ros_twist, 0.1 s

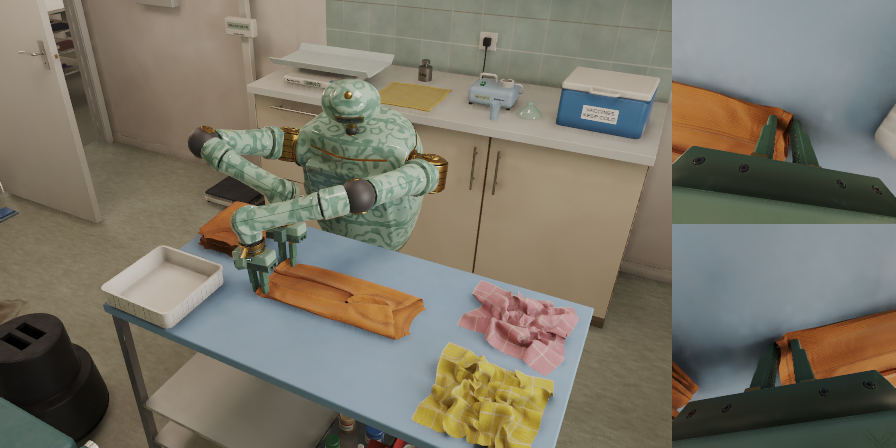R 448 -57 15, 14 10 -98, -3 99 10, 21. L 589 -58 15, 0 10 -100, 2 -99 -10, 20. Base. Camera 1611 738 1001, -75 -41 -52, -47 88 -2

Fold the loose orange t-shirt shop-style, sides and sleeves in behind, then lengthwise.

right_twist: {linear: {x: 0.003, y: 0.012, z: 0.000}, angular: {x: 0.02, y: 0.02, z: -0.02}}
right_gripper: {position: 0.017}
left_twist: {linear: {x: -0.001, y: 0.009, z: 0.001}, angular: {x: 0.05, y: 0.03, z: 0.01}}
left_gripper: {position: 0.016}
cmd_vel: {linear: {x: 0.000, y: 0.000}, angular: {z: 0.00}}
